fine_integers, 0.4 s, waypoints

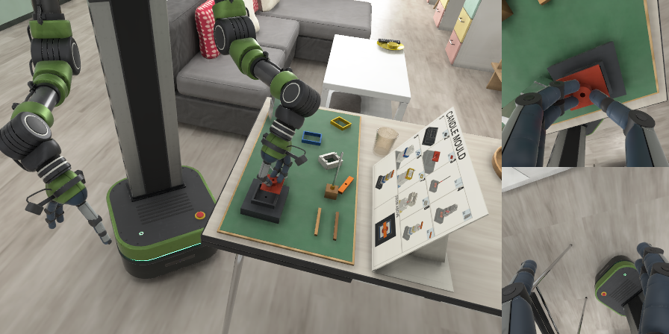R 600 -289 860, 13 -1 -99, -75 -66 -9, 126, tips 0 -75 146, 12 74 147, -12 74 147. L 623 194 866, -4 3 -100, 35 -93 -4, 12, tips 0 14 144, 12 -16 146, -12 -15 146. Base. Camera 1228 -200 1518, -67 36 -65, 43 90 6
59970,-28865,86011,-28166,12758,-1896,12610,0,-7485,14559,1151,7363,14674,-1152,7363,14674,62346,19444,86574,-30537,-5600,541,1230,0,1385,14403,1151,-1567,14589,-1151,-1543,14606,0,0,0

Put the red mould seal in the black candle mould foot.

59962,-28832,86026,-28161,12754,-1910,12610,0,-7483,14560,1152,7360,14675,-1151,7360,14675,61621,18237,83329,-30574,-5385,557,0,0,347,14003,1152,-671,14240,-1151,-562,14252,1,-1,-1
